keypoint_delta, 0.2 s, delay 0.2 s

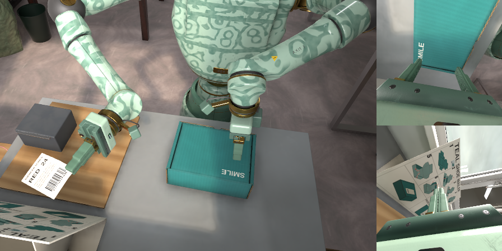R -234 581 355, -45 8 -89, -4 -100 -7, 0. L 156 615 464, 9 100 -4, 19 2 98, 83. Base. Camera 1557, 3 77 64, 100 -4 0

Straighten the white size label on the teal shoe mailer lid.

R537502518626503476628494475 L500500500 B500500500
